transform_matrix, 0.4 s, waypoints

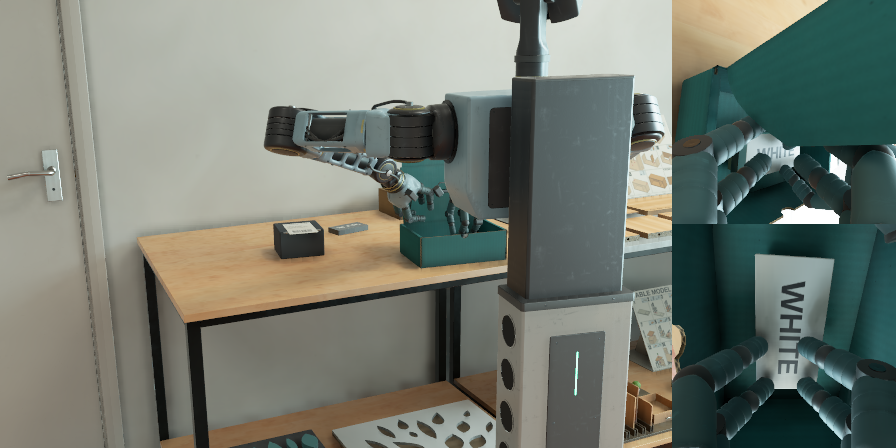R 503 -35 67, 6 3 -100, 99 14 6, 21, tips 19 -20 132, 19 18 131, -19 18 131, -19 -16 131. L 524 71 130, 47 -63 -62, 10 -66 75, 20, tips 18 18 131, 19 -19 132, -19 -18 131, -19 16 131. Base. Camera -1297 643 545, 96 -18 -23, -19 -98 -3
right matrix: -0.137 0.989 0.061 0.503 0.990 0.135 0.034 -0.035 0.026 0.065 -0.998 0.067; gripper: 0.021; thumb: 0.019 -0.020 0.132; index: 0.019 0.018 0.131; middle: -0.019 0.018 0.131; ring: -0.019 -0.016 0.131
left matrix: 0.874 0.099 0.475 0.524 0.416 -0.658 -0.628 0.071 0.250 0.746 -0.617 0.130; gripper: 0.020; thumb: 0.018 0.018 0.131; index: 0.019 -0.019 0.132; middle: -0.019 -0.018 0.131; ring: -0.019 0.016 0.131
base: 0.000 0.000 0.000

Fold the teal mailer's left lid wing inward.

right matrix: -0.136 0.989 0.062 0.501 0.991 0.136 0.016 -0.034 0.008 0.064 -0.998 0.065; gripper: 0.025; thumb: 0.019 -0.022 0.131; index: 0.019 0.021 0.131; middle: -0.019 0.021 0.131; ring: -0.019 -0.026 0.132
left matrix: 0.873 0.102 0.478 0.523 0.418 -0.662 -0.622 0.072 0.253 0.742 -0.621 0.131; gripper: 0.019; index: 0.019 -0.017 0.131; middle: -0.019 -0.017 0.130; ring: -0.019 0.020 0.132
